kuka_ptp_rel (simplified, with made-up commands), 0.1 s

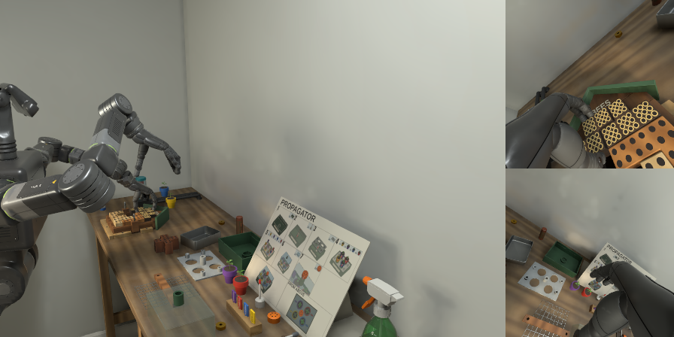R joints 110 40 -66 109 -99 102 -120, 437 -138 379, 0 0 -100, 99 10 0, 96, tips 15 -12 123, 21 106 124, 4 106 125, -13 107 122, -28 104 102. L joints 64 91 -80 114 54 -46 50, 410 460 56, 0 0 -100, -98 -20 0, 54, tips 14 -11 125, 24 -81 126, 6 -81 126, -10 -43 56, -22 -42 51. Torso joints 311. Base. Camera 365 -1448 713, 27 93 -25, 96 -28 -1

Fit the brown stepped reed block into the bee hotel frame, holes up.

L: PTP_REL {A1 -0.01, A2 -0.03, A3 0.02, A4 0.06, A5 -0.20, A6 -0.19, A7 0.39}
L: GRIP(39.5)
L: SET_thumb({thumb_x 0.0, thumb_y 4.5, thumb_z 0.5})
L: SET_index({index_x 0.8, index_y -2.8, index_z 0.5})
L: SET_middle({middle_x 0.2, middle_y -2.0, middle_z 0.5})
